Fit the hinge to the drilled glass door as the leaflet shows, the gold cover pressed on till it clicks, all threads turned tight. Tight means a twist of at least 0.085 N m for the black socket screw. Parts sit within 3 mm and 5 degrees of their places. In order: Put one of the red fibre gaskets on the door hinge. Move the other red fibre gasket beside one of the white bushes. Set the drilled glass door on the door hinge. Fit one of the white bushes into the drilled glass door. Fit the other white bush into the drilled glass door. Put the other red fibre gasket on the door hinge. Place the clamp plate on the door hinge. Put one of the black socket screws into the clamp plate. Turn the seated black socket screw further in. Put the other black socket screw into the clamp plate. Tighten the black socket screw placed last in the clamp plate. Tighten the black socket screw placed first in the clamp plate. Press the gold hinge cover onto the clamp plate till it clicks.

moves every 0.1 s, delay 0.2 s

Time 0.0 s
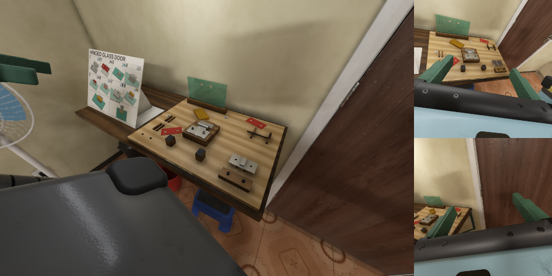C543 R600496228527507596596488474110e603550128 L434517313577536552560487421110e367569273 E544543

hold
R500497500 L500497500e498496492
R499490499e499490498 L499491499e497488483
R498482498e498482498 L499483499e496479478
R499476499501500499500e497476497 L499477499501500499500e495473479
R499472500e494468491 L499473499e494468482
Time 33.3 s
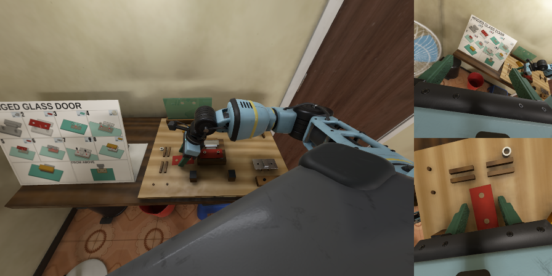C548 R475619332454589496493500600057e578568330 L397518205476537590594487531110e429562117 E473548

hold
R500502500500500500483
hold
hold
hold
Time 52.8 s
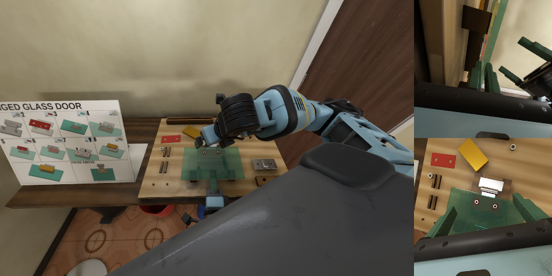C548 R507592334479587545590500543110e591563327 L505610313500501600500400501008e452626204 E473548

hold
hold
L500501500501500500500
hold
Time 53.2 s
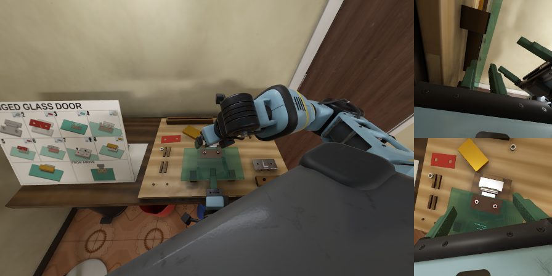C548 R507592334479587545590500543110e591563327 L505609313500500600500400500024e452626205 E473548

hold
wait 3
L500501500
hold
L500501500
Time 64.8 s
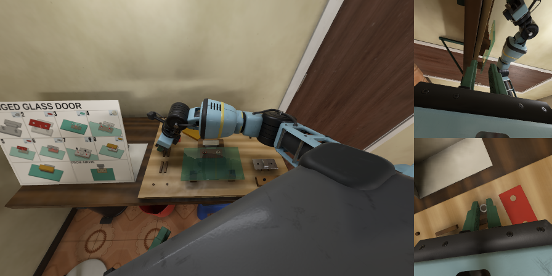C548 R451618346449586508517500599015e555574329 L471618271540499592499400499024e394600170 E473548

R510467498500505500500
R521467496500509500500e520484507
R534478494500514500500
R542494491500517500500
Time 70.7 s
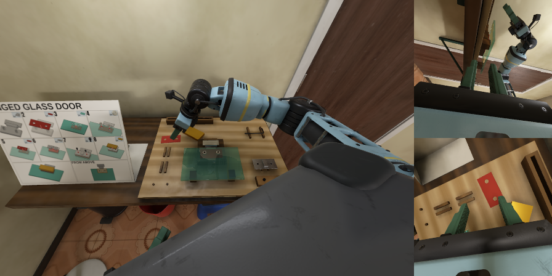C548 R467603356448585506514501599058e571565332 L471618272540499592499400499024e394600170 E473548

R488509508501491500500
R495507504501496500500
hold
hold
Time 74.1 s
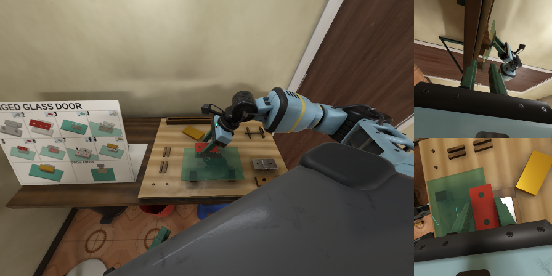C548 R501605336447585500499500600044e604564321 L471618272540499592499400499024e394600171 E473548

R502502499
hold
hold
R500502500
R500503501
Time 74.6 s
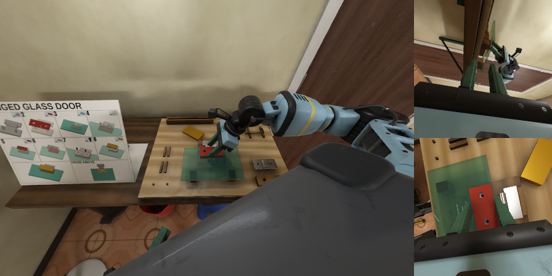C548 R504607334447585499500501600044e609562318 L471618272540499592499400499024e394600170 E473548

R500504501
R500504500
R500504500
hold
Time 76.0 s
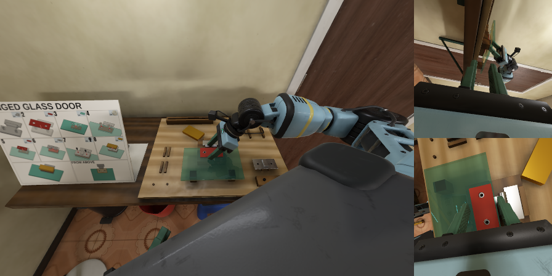C548 R504609334447585499500501600054e609562317 L471618271540499592499400499024e394600170 E473548

R500485500
R500492500
R500497500
hold
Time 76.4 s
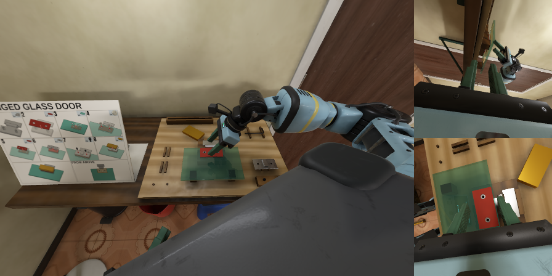C548 R504602334446584500500500600054e609560318 L471618272540499592499400499024e394600170 E473548

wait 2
B501504494
B502511485
B503520475
B505526468
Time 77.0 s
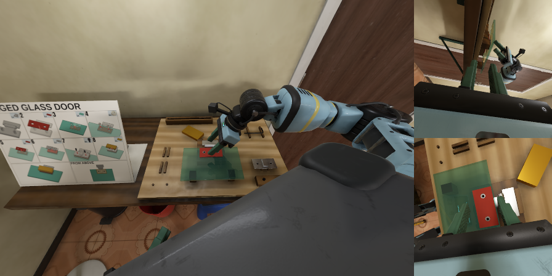C548 R504602334446584499500501600054e608560319 L471618271540499592500400499024e394600170 E473548

B506529463
B506531460
B506530461
B505526466
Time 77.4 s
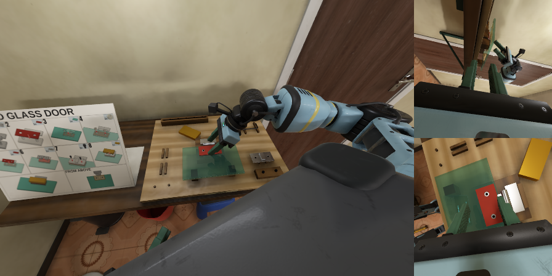C548 R505602334446584499500500600054e609560320 L471618272540499592499400499024e396600169 E473548

B504521473
B503514482
hold
hold
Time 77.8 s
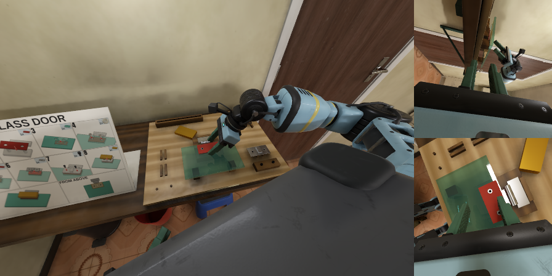C548 R505602334447585499500500600054e610560319 L471618272540499592499400499024e395600170 E473548

hold
hold
hold
hold
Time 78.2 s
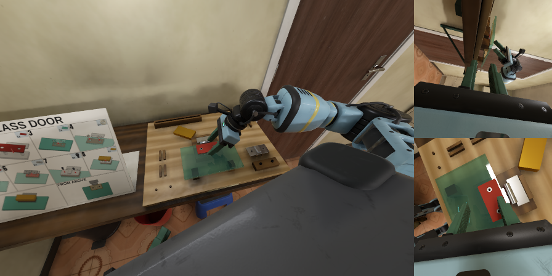C548 R504602334446584499500501600054e609560318 L471618271540499592499400499024e393600170 E473548

hold
hold
R501490500
R503481501500503500540
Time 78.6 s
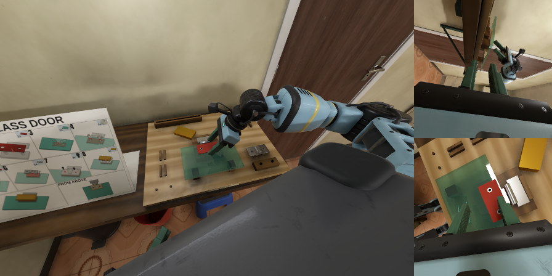C548 R504602334446584499500500600054e609560318 L471618271540499592499400499024e394600170 E473548

R513484503499511498540
R524493505497518497540
R530499507497523497529
R532504507497524496500
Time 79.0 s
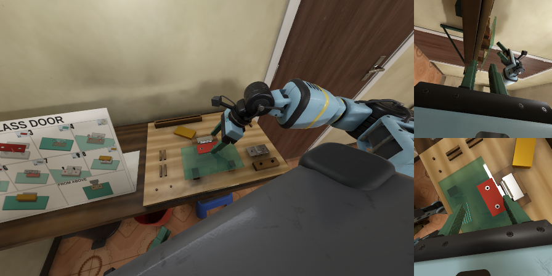C548 R509596335448585504511502599083e611558317 L471618271540499592499400499024e394600170 E473548

R532506507497524496500
R532506507497525496500
R533506506498525496500
R533506506498525496500
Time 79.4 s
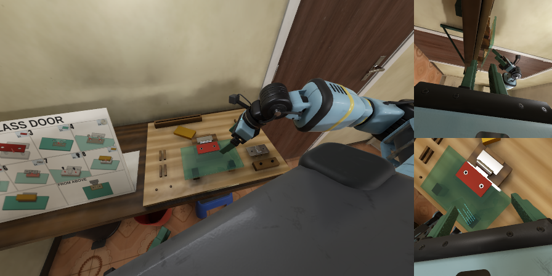C548 R522597338457588518546505589104e620553310 L471618271540499592499400499024e394600170 E473548

R533506506497525496500
R533506506497525496500
R533506506497524496500
R533506505497524496500
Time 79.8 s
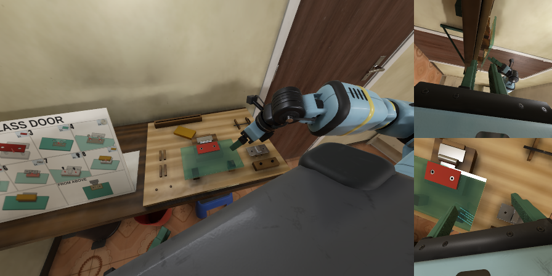C548 R537600340471591528576504565104e627549304 L471618271540499592499400499024e394600170 E473548

R532506505497523496500
R529507504497521497500
R521510503498516497500
R513511502499510498500
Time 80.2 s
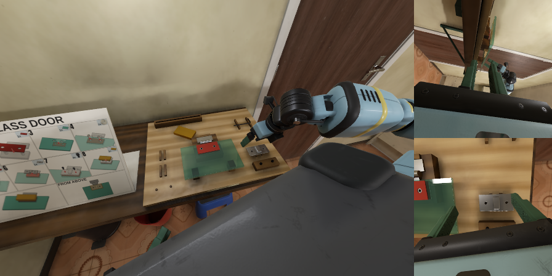C548 R551602342486594532594502535104e631546299 L471618272540499592499400499024e394600170 E473548

R505508501500504499500
hold
R500500500
hold
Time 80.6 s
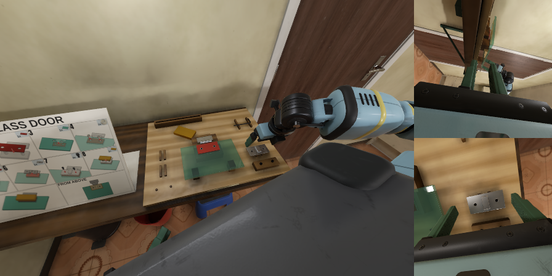C548 R556606343493595532598500522104e632546297 L471618271540499592499400499024e394600170 E473548

R500501500
R501508501500501500500
R502516503
R502519502
R501520500
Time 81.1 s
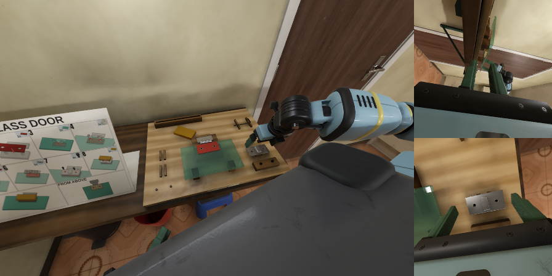C548 R556609343493595532598500521104e631546297 L471618272540499592499400499024e394600170 E473548

R500517500
R500512500
R500506500
R500502500
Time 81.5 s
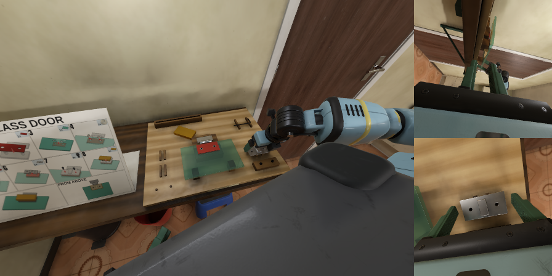C548 R557616344493595532598500521104e631548298 L471618271540499592499400499024e394600170 E473548

hold
R500500500500500500478
hold
hold
hold
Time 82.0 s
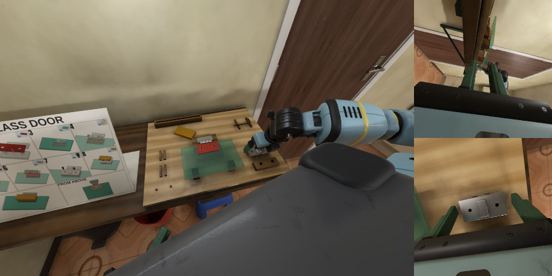C548 R557617344493594532598500521104e631548298 L471618271540499592499400499024e394600170 E473548

hold
hold
R500489500499500500492
R498478500
R489471500
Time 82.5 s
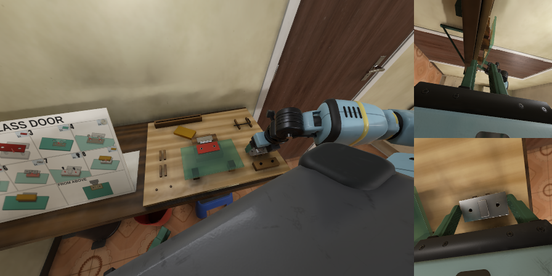C548 R557617344493594532598500521089e631548298 L471618271540499592499400499024e394600170 E473548

R477470499
R462480498501500500500e476516529
R451493498e463522538
R447499498e456525539
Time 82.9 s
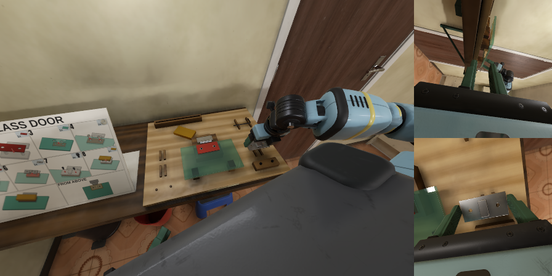C548 R552606344493595531598500521089e628549301 L471618272540499592499400499024e394600170 E473548

R447499498e451524536
R448499498e449520531
R448499498e448516527
R449499497
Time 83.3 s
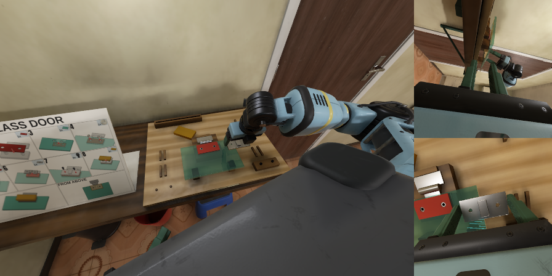C548 R530605343493595532598500521089e610559317 L471618271540499592499400499024e394600170 E473548

R453501497500499500500
R466504498
R481507499
R492505500
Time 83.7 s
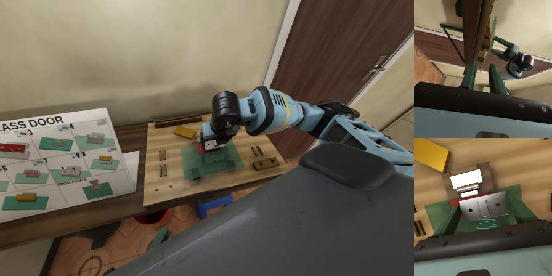C548 R508604342493595532598500522089e588565328 L471618271540499592499400499024e394600170 E473548

hold
hold
hold
R501501498
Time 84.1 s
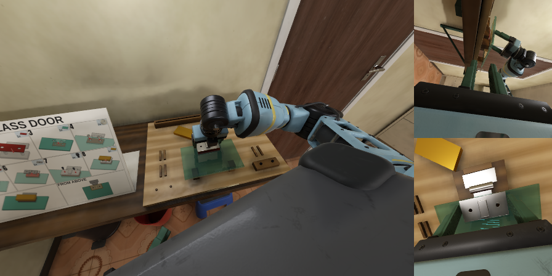C548 R502607342493595532598500522089e582567329 L471618271540499592499400499024e394600170 E473548

R502502497500501500500
R502503498
R501503500
R500502500
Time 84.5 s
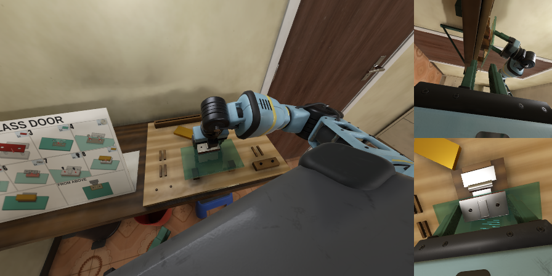C548 R503607341493595532598500521089e583567329 L471618271540499592499400499024e394600170 E473548

R500501500
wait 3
R499499501
hold
R500500500
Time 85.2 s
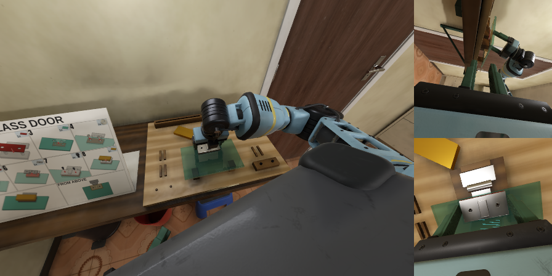C548 R503608341493595532598500521089e583568328 L471618271540499592499400499024e394600170 E473548

hold
hold
hold
R501499500
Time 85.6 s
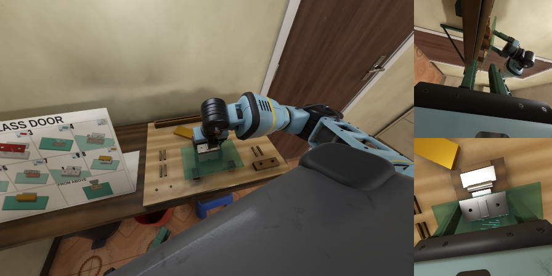C548 R503608341493595532598500521089e583568328 L471618271540499592499400499024e394600170 E473548

hold
R500500500
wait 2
R500500499500500500512
hold
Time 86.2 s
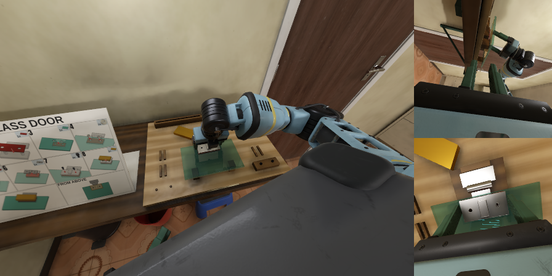C548 R503608341493595532598500521089e583568328 L471618271540499592499400499024e394600170 E473548

hold
hold
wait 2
R500491500
R504482499499498499460
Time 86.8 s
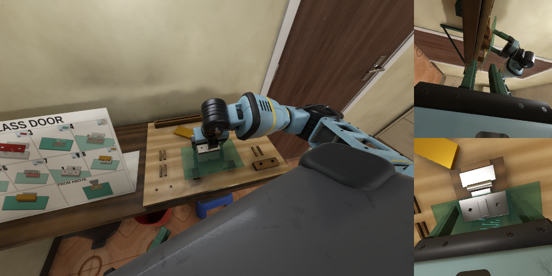C548 R503608341493595532598500521101e583568328 L471618271540499592499400499024e394600170 E473548

R518483494497491498460
R533491488495484496460
R543498486494480495460
R546503485493478495466
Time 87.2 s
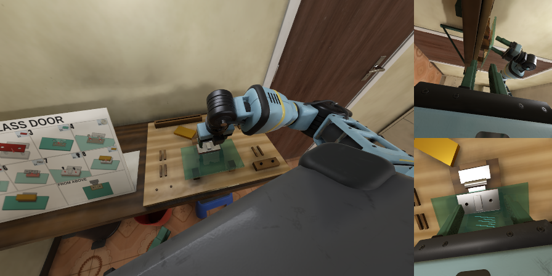C548 R509602339493596528595498530071e587565328 L471618271540499592499400499024e394600170 E473548

R547505484492477494500
R547505484492477494500
R547504484493477494500
R548505484493477494500
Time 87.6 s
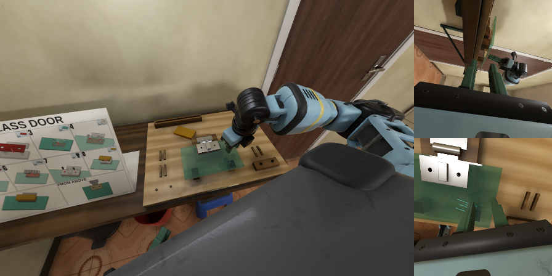C548 R528603332493599516580496560030e606559320 L471618271540499592499400499024e394600170 E473548

R545505485493478495500
R541505487493480495500
R528508491495486496500
R515511495497492498500
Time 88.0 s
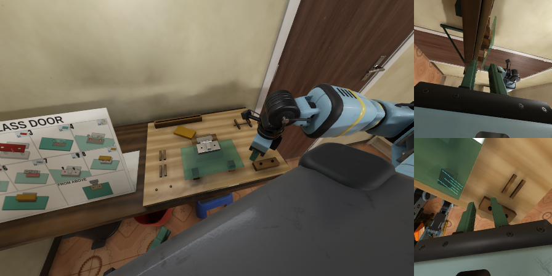C548 R548606326497600504555498583030e623552307 L471618271540499592499400499024e394600170 E473548

R507508498
hold
hold
hold
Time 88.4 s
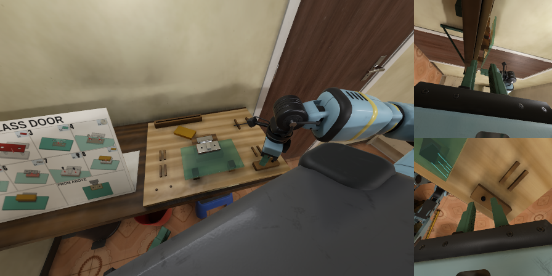C548 R555609323500600499546501589030e629548301 L471618271540499592499400499024e394600170 E473548

R499507501500500500491
R500514501
R500515500
R500512499
R500507500
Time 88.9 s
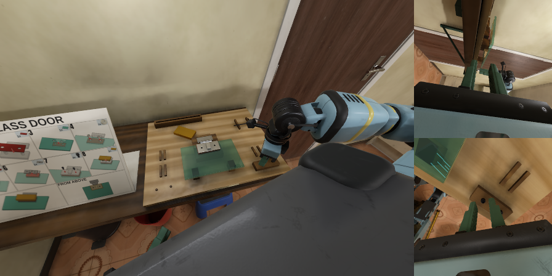C548 R555612324500600499546501589021e628549301 L471618271540499592499400499024e394600170 E473548

hold
hold
R500500500501500500479
hold
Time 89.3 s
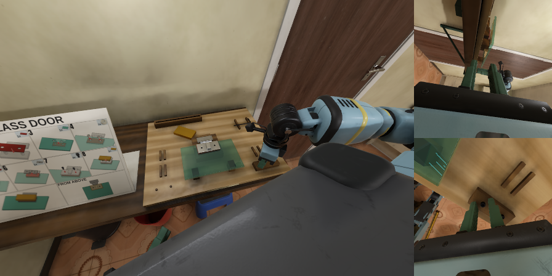C548 R555615324500600499546501589021e628550302 L471618271540499592499400499024e394600170 E473548

hold
hold
hold
hold
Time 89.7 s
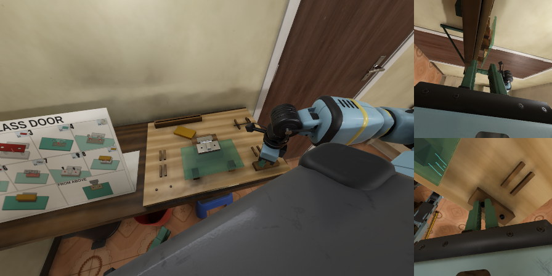C548 R555615324500600500546500589009e628550302 L471618271540499592499400499024e394600170 E473548

R500490500
R499478500499498500500
R496467502500486500500
R489462505500474500500
R473474510500468499500e477507527
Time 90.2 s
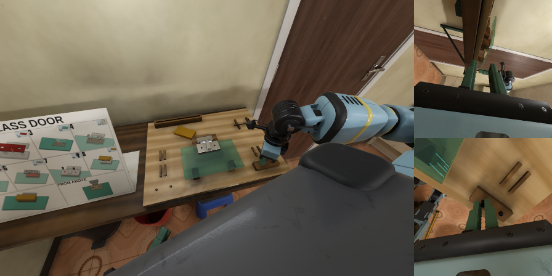C548 R554611324500600500545500589009e628549301 L471618271540499592499400499024e394600170 E473548

R458489516500467499500
R452498519500468499500
R451500518500468500500
R451500518500467501500
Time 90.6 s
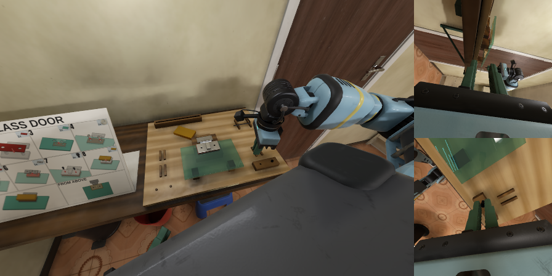C548 R543600328500600500502500600009e618552312 L471618272540499592499400499024e394600170 E473548

R452500518500468501500
R454501518501468500500
R459503516501467500500
R473508510500467501500e475501508
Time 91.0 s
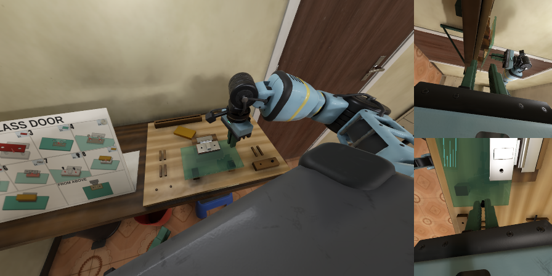C548 R522600336500600499455501589009e597558325 L471618272540499592499400499024e394600170 E473548

R487513505500470501500e490501503
R496510502501481501500
hold
hold
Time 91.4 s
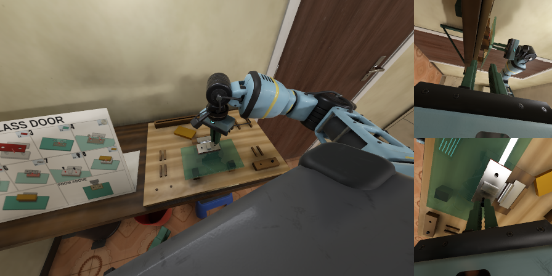C548 R510603341500600499419501558008e585560330 L471618272540499592499400499024e394600170 E473548

hold
R500502500
R500503500
R500504500
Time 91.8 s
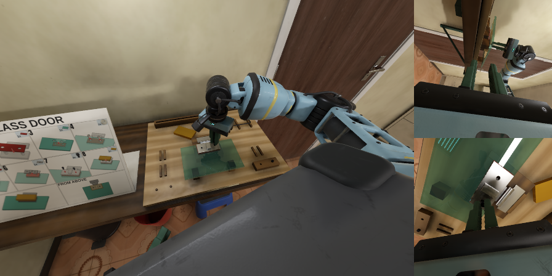C548 R510604341500600500415500553008e585560330 L471618271540499592499400499024e394600170 E473548

R500504500
R500504500
R500504500
R500503500
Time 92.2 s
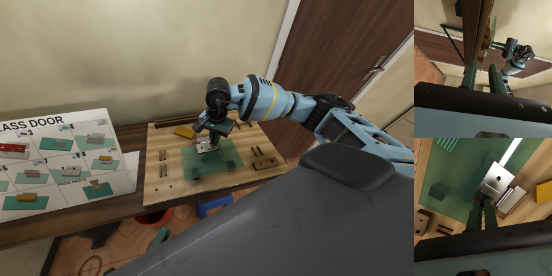C548 R510605341500600500415500553008e585560330 L471618271540499592499400499024e394600170 E473548

R499502500
R500501500
hold
hold
hold
